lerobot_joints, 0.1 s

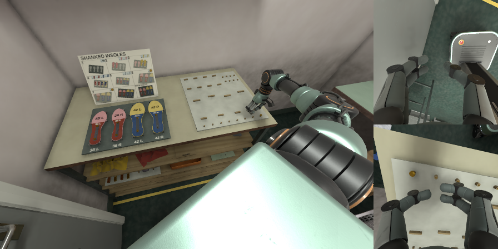R joints -3 71 60 75 -77 -109, 349 -716 890, 1 1 -100, 17 99 1, 15, tips 0 -17 129, 12 15 131, -12 15 131. L joints -38 9 128 0 -92 89, 207 289 774, -3 13 -99, -11 -99 -12, 30, tips 0 24 145, 12 -23 147, -12 -23 147. Torso joints 758. Base. Head -36 52. Camera 112 -46 1512, 50 -36 -79, -59 -81 0
{"right_j1.pos": -3.3, "right_j2.pos": 70.9, "right_j3.pos": 59.7, "right_j4.pos": 75.4, "right_j5.pos": -77.4, "right_j6.pos": -109.4, "right_grip.pos": 12, "right_thumb_x.pos": 0.0, "right_thumb_y.pos": -16.5, "right_thumb_z.pos": 129.2, "right_index_x.pos": 11.5, "right_index_y.pos": 15.4, "right_index_z.pos": 130.6, "right_middle_x.pos": -11.5, "right_middle_y.pos": 15.2, "right_middle_z.pos": 130.8, "left_j1.pos": -38.0, "left_j2.pos": 9.0, "left_j3.pos": 127.8, "left_j4.pos": 0.1, "left_j5.pos": -91.6, "left_j6.pos": 89.3, "left_grip.pos": 24, "left_thumb_x.pos": 0.0, "left_thumb_y.pos": 24.2, "left_thumb_z.pos": 145.4, "left_index_x.pos": 11.5, "left_index_y.pos": -22.9, "left_index_z.pos": 146.7, "left_middle_x.pos": -11.5, "left_middle_y.pos": -22.9, "left_middle_z.pos": 146.7, "t1.pos": 757.8, "forward.pos": 0.0, "left.pos": 0.0, "turn_left.pos": 0.0, "pan.pos": -36.1, "tilt.pos": 52.0}

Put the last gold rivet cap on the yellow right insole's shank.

{"right_j1.pos": -2.2, "right_j2.pos": 71.1, "right_j3.pos": 52.1, "right_j4.pos": 76.4, "right_j5.pos": -76.7, "right_j6.pos": -122.0, "right_grip.pos": 12, "right_thumb_x.pos": 0.0, "right_thumb_y.pos": -16.5, "right_thumb_z.pos": 129.1, "right_index_x.pos": 11.5, "right_index_y.pos": 15.9, "right_index_z.pos": 130.6, "right_middle_x.pos": -11.5, "right_middle_y.pos": 15.0, "right_middle_z.pos": 130.8, "left_j1.pos": -38.0, "left_j2.pos": 9.0, "left_j3.pos": 127.8, "left_j4.pos": 0.1, "left_j5.pos": -91.6, "left_j6.pos": 89.3, "left_grip.pos": 24, "left_thumb_x.pos": 0.0, "left_thumb_y.pos": 23.7, "left_thumb_z.pos": 144.9, "left_index_x.pos": 11.5, "left_index_y.pos": -23.3, "left_index_z.pos": 146.2, "left_middle_x.pos": -11.5, "left_middle_y.pos": -23.3, "left_middle_z.pos": 146.2, "t1.pos": 757.7, "forward.pos": 0.0, "left.pos": 0.0, "turn_left.pos": 0.0, "pan.pos": -36.0, "tilt.pos": 52.0}
